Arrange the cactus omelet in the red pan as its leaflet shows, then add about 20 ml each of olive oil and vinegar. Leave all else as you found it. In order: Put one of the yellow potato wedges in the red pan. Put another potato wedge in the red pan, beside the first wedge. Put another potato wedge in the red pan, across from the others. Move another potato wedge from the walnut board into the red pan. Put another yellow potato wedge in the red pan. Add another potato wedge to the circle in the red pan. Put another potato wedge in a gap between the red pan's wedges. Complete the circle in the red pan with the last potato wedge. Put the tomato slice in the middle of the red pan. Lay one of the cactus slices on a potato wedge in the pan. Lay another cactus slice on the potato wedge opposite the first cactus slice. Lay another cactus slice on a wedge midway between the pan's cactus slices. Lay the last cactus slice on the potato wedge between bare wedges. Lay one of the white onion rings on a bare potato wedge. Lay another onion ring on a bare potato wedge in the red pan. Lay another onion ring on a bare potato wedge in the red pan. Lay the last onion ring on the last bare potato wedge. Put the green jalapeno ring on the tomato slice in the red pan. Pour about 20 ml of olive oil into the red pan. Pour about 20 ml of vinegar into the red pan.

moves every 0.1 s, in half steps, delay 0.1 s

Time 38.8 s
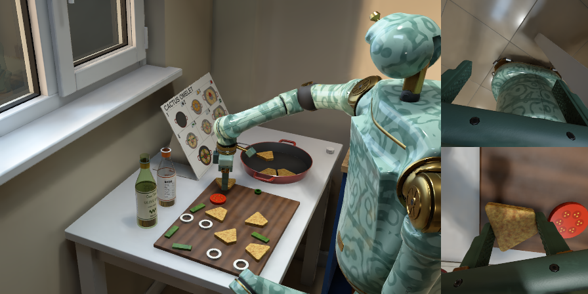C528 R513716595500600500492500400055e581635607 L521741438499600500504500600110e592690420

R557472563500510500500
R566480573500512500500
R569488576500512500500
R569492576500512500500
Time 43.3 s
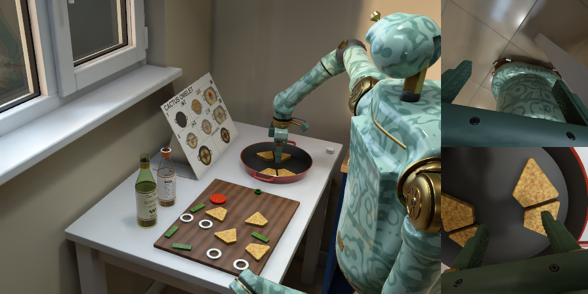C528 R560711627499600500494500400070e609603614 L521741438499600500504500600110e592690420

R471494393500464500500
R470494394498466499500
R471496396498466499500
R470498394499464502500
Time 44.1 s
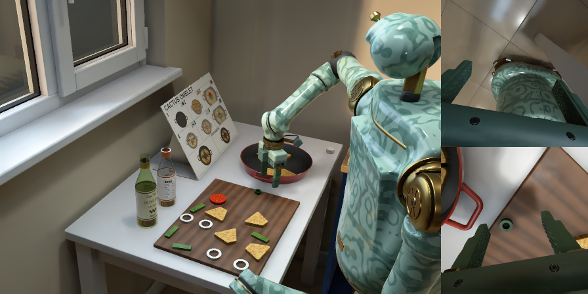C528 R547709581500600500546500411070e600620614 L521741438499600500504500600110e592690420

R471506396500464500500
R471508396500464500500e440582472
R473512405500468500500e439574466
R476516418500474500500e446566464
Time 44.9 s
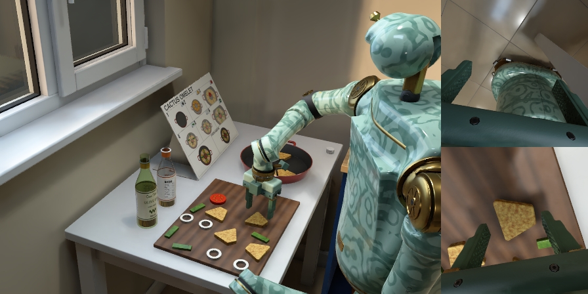C528 R537715546500600500577500436070e581646603 L521741438499600500504500600110e592690420

hold
hold
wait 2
R502498501
hold
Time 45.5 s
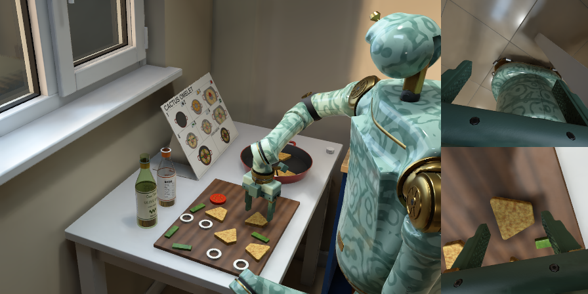C528 R537715546500600500577500436070e581646603 L521741438499600500504500600110e592690420

hold
hold
R501520498
R501536498
R501534498
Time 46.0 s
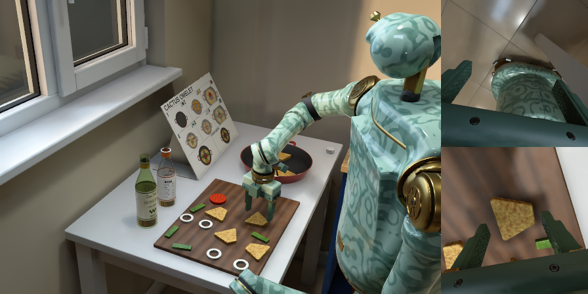C528 R537718546500600500577500436070e581647602 L521741438499600500504500600110e592690420

R500520497
R500510500
hold
hold
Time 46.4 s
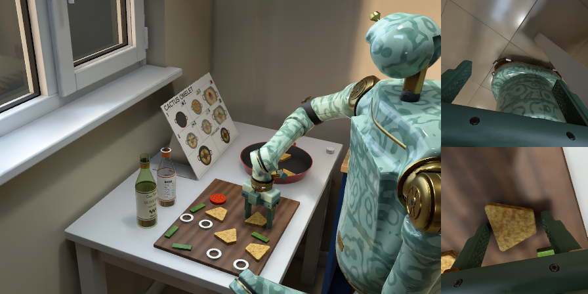C528 R537722546500600500577500436070e581649601 L521741438499600500504500600110e592690420

R501498498500500500482
hold
hold
hold
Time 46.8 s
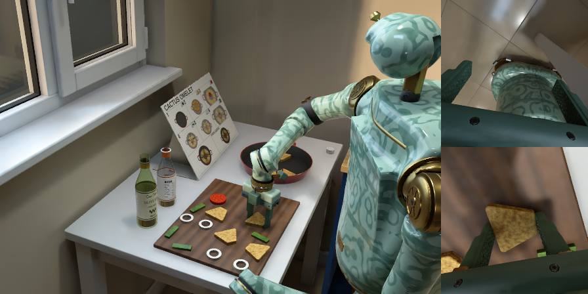C528 R537722546500600500577500436055e581649601 L521741438499600500504500600110e592690420

R500496500
R500480500
R502464504
R503456524
R504456551500496500500
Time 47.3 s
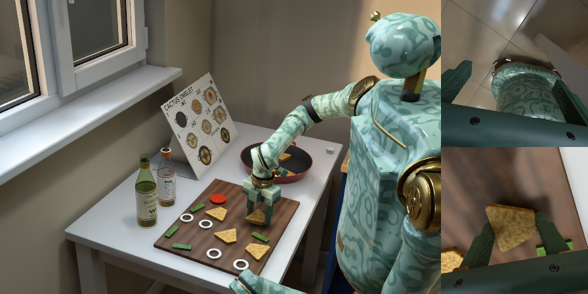C528 R538716548500600500577501436055e582645604 L521741438499600500504500600110e592690420

R507466577498494499500
R508474597500492500500
R508480607500492500500
R508486610500492500500
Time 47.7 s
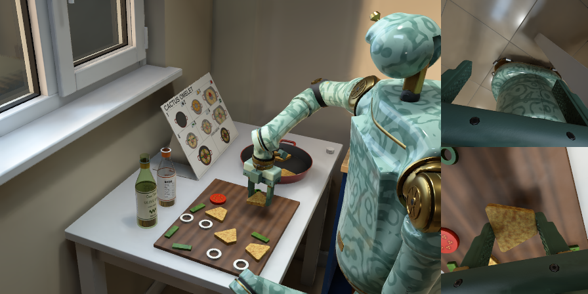C528 R539710565500600500580500440055e593630611 L521741438499600500504500600110e592690420

R509490609501492498500
R509492609501492498500
R509496609500492500500
R509498611502490501500
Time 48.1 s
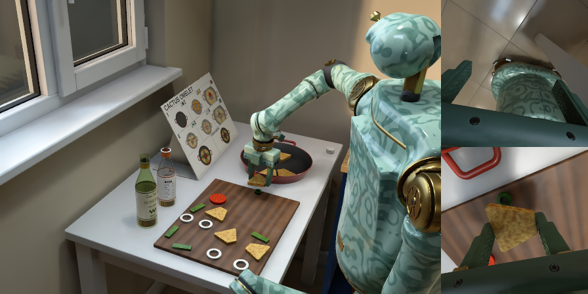C528 R541708589500600500584499445055e600617614 L521741438499600500504500600110e592690420

R509500609502490501500
R509504609500492500500
R509506609500492500500
R508508607502492501500
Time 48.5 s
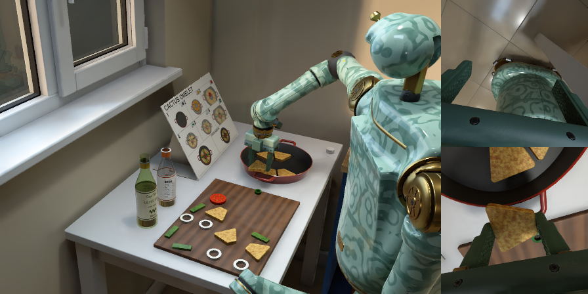C528 R543709616500600499587499451055e603613614 L521741438499600500504500600110e592690420

R508512610503490500500
R509518606503490500500
R508524594502492501500
R506530579502494501500
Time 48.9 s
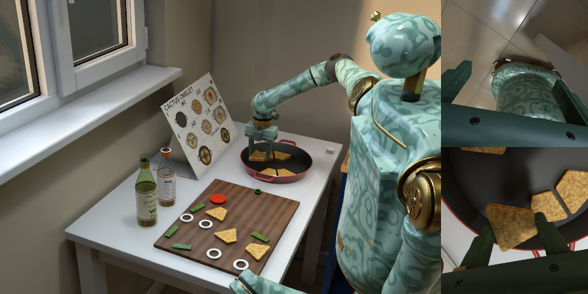C528 R544713637500600499590500456055e600619614 L521741438499600500504500600110e592690420

R505534555503494500500
R504532530
R501520511501498498500
hold
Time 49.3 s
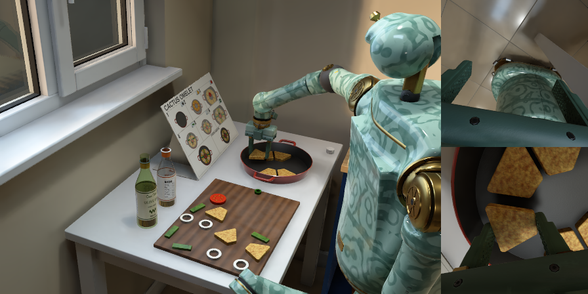C528 R545720648500600500591500459055e596627612 L521741438499600500504500600110e592690420

hold
hold
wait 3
R498498499
hold
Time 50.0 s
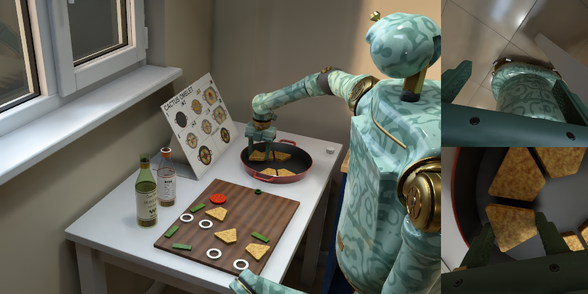C528 R545720648500600500592500460055e596627612 L521741438499600500504500600110e592690420

hold
hold
R502512501500498500500
R502524501
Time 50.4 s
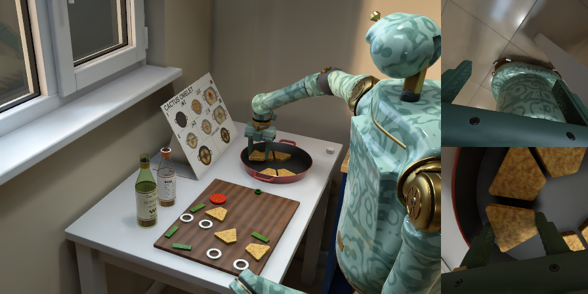C528 R545721648500600500592500460055e596628612 L521741438499600500504500600110e592690420

R502524501
R502516501500500500510
R500508500502500501509
hold
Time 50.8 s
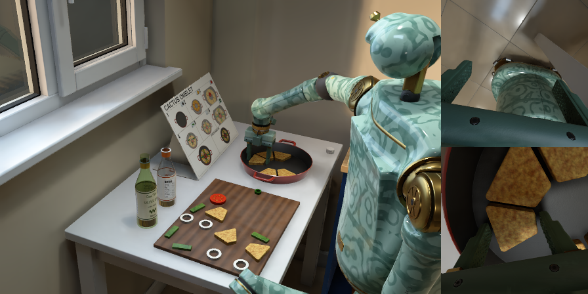C528 R545725648500600500592500460064e594631611 L521741438499600500504500600110e592690420

R501498498500500500500
R501494498
R500480500
R500464497
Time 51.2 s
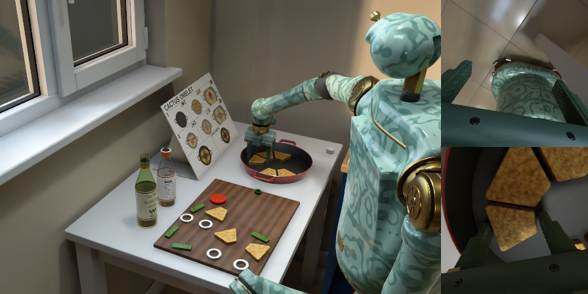C528 R545723648500600500592500461064e595629612 L521741438499600500504500600110e592690420

R498454477
R498452453500502500506
R496462425
R492470403499504502500
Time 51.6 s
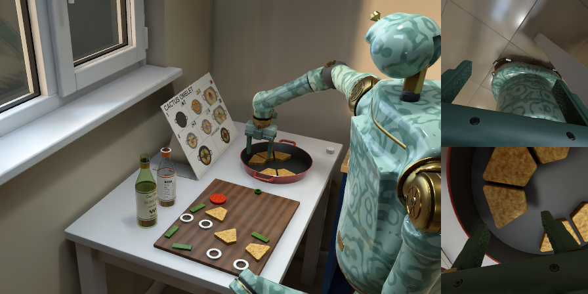C528 R544714639500600501591501460070e600619614 L521741438499600500504500600110e592690420

R492478393497504500500
R492486393498504499500
R491492391498504499500
R491494389497504500500
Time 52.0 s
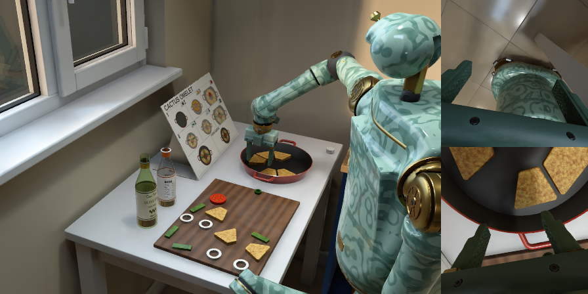C528 R542710615500600501590501457070e602614614 L521741438499600500504500600110e592690420

R491494391497504500500
R492496393500504500500
R492498393500504500500
R491500391
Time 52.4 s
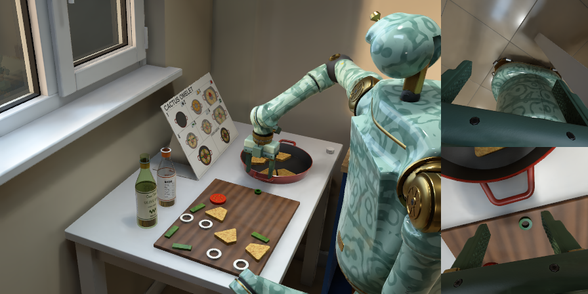C528 R540709588500600500589501454070e600619614 L521741438499600500504500600110e592690420

R491500391498504499500
R491502391e461554487
R491502391500504500500
R491502391499506502500
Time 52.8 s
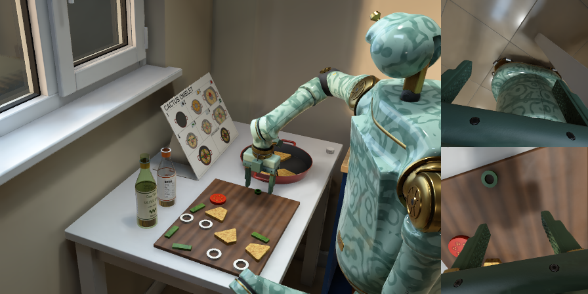C528 R538709568500600500587500452070e592631611 L521741438499600500504500600110e592690420

R492506393
R491506391500504500500
R492506393500504500500
R491506391500504500500
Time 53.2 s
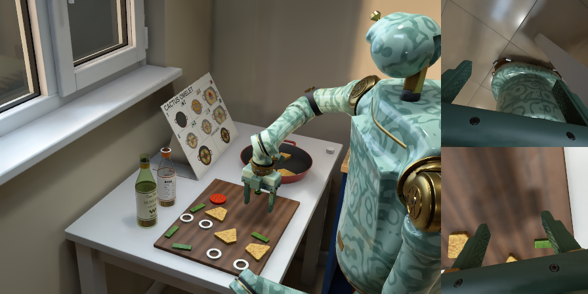C528 R536711544499600500586501449070e579646602 L521741438499600500504500600110e592690420

R491508391498504499500
R491510394498504499500
R493510404500504500500
R494512413499504502500
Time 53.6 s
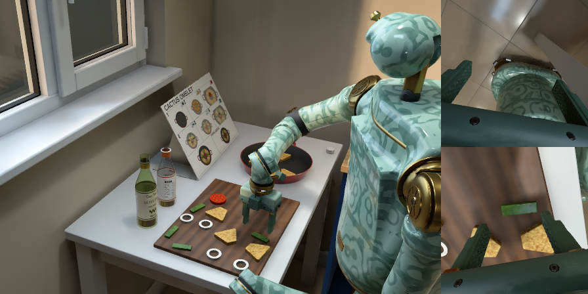C528 R534713521500600500584500446070e565657587 L521741438499600500504500600110e592690420

R497512434
R498512456
R498508477500500500500
hold
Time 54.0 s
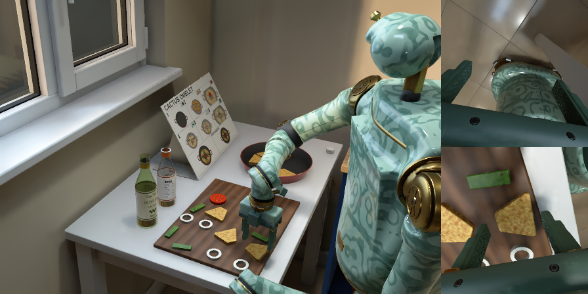C528 R534715511500600500584500445070e560661578 L521741438499600500504500600110e592690420

hold
hold
hold
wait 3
R500516500500502500500
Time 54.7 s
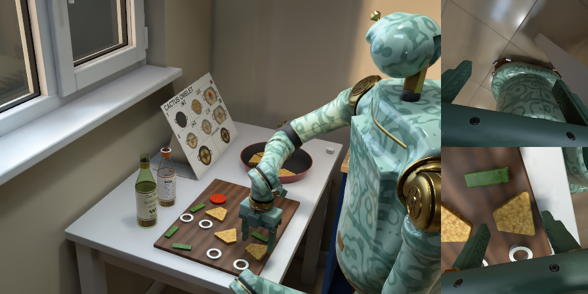C528 R534715511500600500584500445070e560661578 L521741438499600500504500600110e592690420

R500532500
R500532500
R500522500
hold
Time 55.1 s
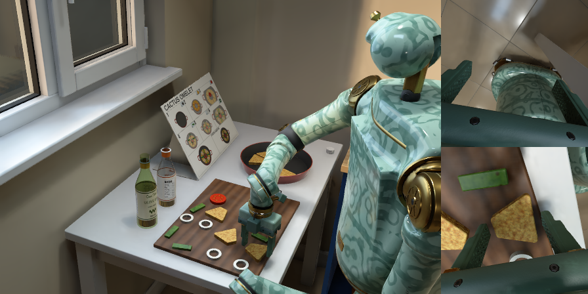C528 R533722511500600500583500444070e562664577 L521741438499600500504500600110e592690420

hold
hold
R500500500500500500482
hold
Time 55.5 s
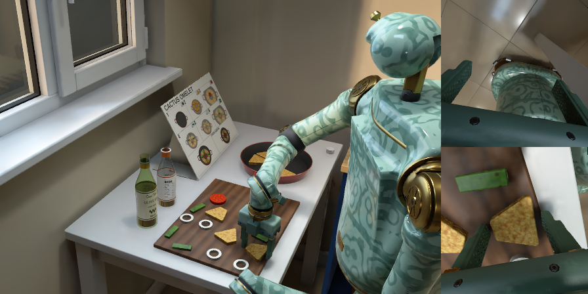C528 R533722511500600500583500444065e562664577 L521741438499600500504500600110e592690420

hold
hold
R503490500
R503472500
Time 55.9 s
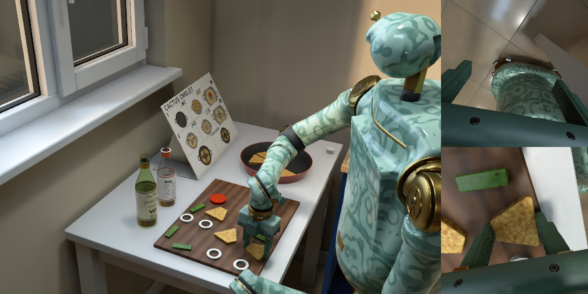C528 R534720511500600500583500444055e562663577 L521741438499600500504500600110e592690420

R505458512
R511456533
R521462558500498500500
R530470582
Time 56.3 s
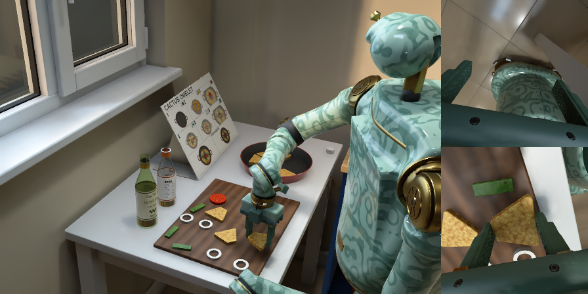C528 R536712517499600500583500445055e564657585 L521741438499600500504500600110e592690420

R535476594500496500500
R537482595
R537486598501496498500
R537488598501496498500
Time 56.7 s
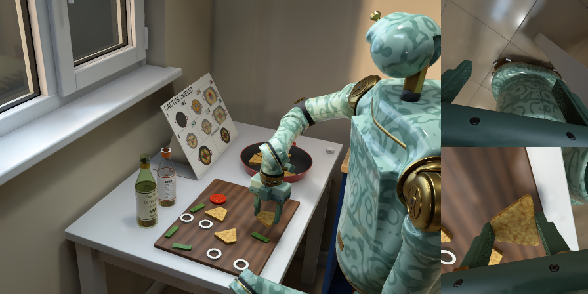C528 R544708539499600500585500447055e579645602 L521741438499600500504500600110e592690420

R537490598501496498500
R537492598501496498500
R537492601500496500500
R537494598500496500500
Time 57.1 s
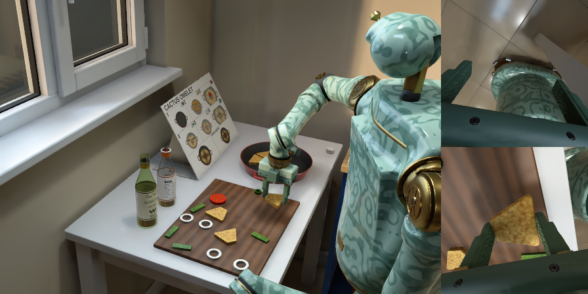C528 R552707560500600500586500450055e596626612 L521741438499600500504500600110e592690420

R535496600500496500500
R535498597501496498500
R538498599501496498500
R537500598500496500500
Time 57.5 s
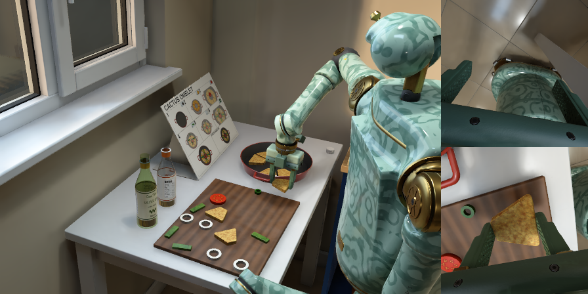C528 R560706582500600500588500452055e607606614 L521741438499600500504500600110e592690420

R537502598500496500500
R537504598500496500500
R537506598500496500500
R535510597500496500500
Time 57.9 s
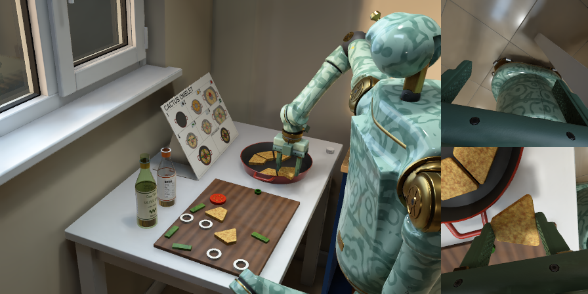C528 R568708606500600500589500455055e612595612 L521741438499600500504500600110e592690420

R535514597500496500500
R537518598501494498500
R533522590
R530530579500496500500
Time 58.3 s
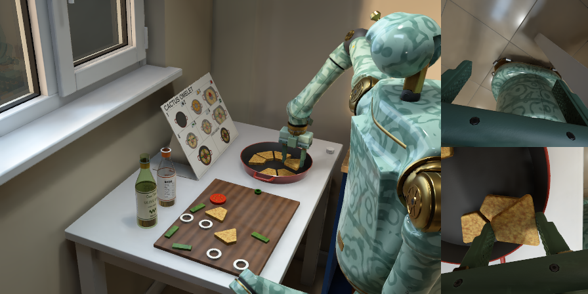C528 R575712625500600500590500457055e613596612 L521741438499600500504500600110e592690420

R522536557
R514536536
R507526517503498500500
hold
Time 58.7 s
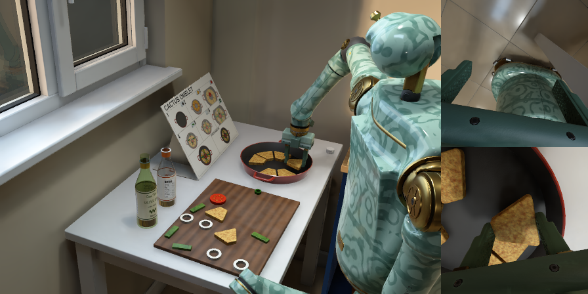C528 R578720634500600500591500459055e611602613 L521741438499600500504500600110e592690420

hold
hold
R500500500
hold
R498504499500498500500
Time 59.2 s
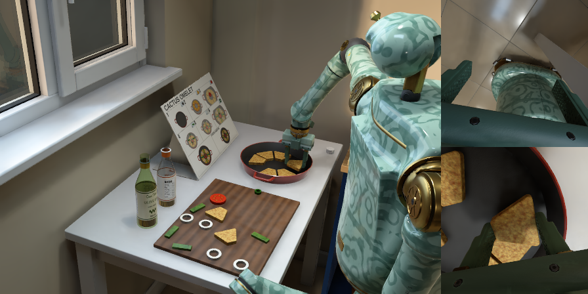C528 R578720634500600500591500459055e611603613 L521741438499600500504500600110e592690420

R494508498
R496514499499498502500
R497518500
R500518500
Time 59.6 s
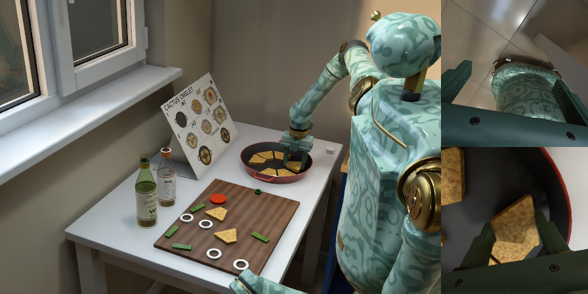C528 R578722634500600500592500460055e610605614 L521741438499600500504500600110e592690420

R501514498500500500509
R501508498
hold
hold
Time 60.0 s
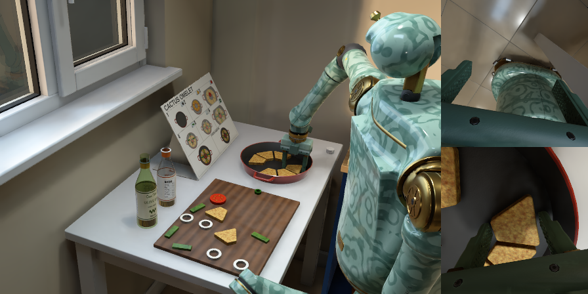C528 R577725634499600499592500460064e609607614 L521741438499600500504500600110e592690420

R500496500
R500480500
R498462496
R490452481500504500500
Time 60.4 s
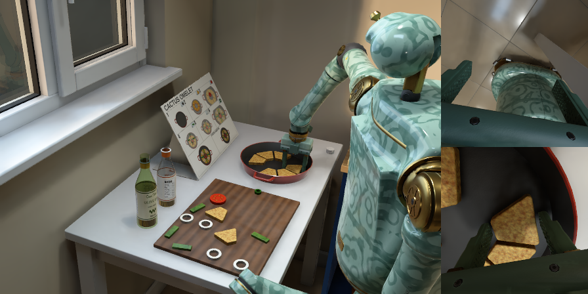C528 R577722634499600500592500460064e611604614 L521741438499600500504500600110e592690420

R477452462500510500506e517464493
R463458436500514500500e510474495
R450466417498516499500
R448476410498518499500
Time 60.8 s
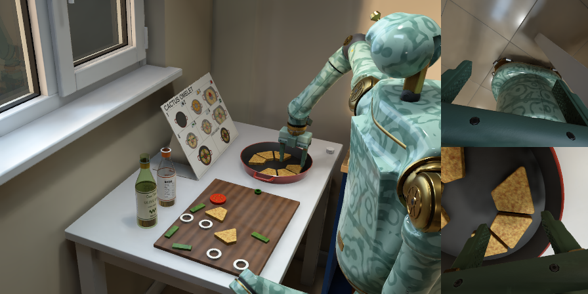C528 R571712623499600500588500453070e612598612 L521741438499600500504500600110e592690420

R446484406500520500500
R444486406500520500500
R445488408500520500500
R446492406499520502500
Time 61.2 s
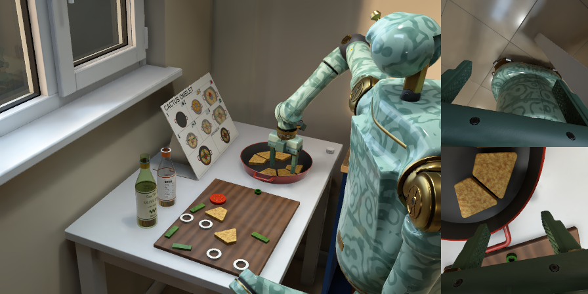C528 R559708603500600500581500441070e608602614 L521741438499600500504500600110e592690420

R445496405499520502500
R445498405500520500500
R444498406500520500500
R444498406499520502500
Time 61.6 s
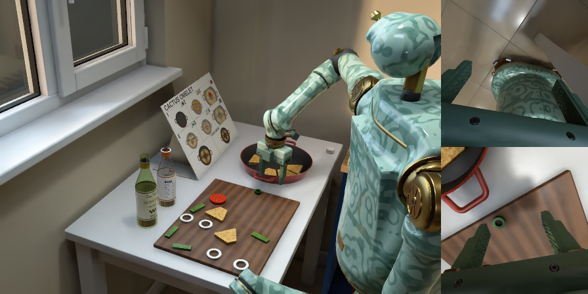C528 R547707582500600500571500430070e600618614 L521741438499600500504500600110e592690420

R445500405499520502500
R446502406500518500500e428586470
R445504405500518500500
R444506406500520500500
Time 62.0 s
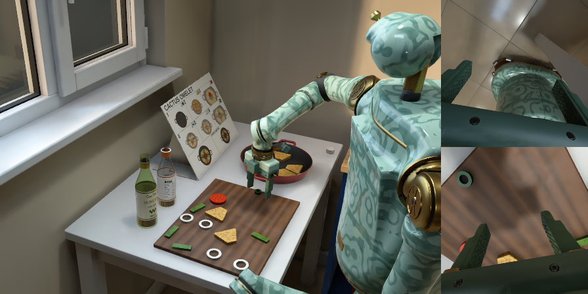C528 R535708561500600500560500420070e585638607 L521741438499600500504500600110e592690420

R445508408500520500500
R445508408500518500500
R448512407499518502500
R451516416499518502500
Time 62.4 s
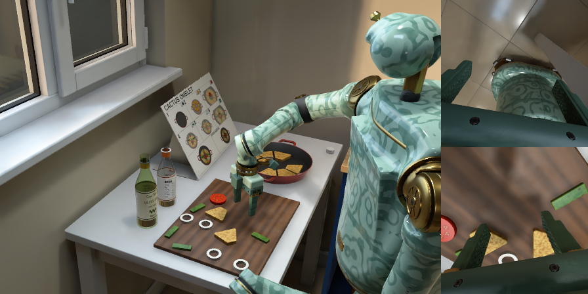C528 R521710538500600500547500411070e568650594 L521741438499600500504500600110e592690420

R458518426499516502500
R469520447500510500500
R480522465500506500500
R490514484499504502500
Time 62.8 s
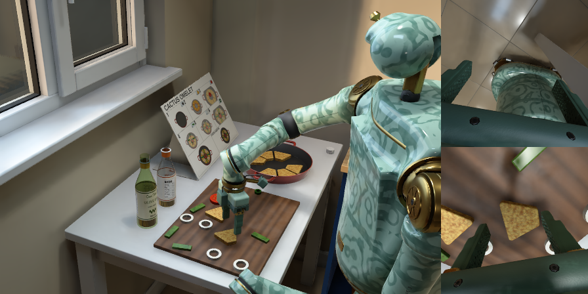C528 R514714526501600500539500408070e559656582 L521741438499600500504500600110e592690420

hold
hold
R503520500
R501538498502502501500
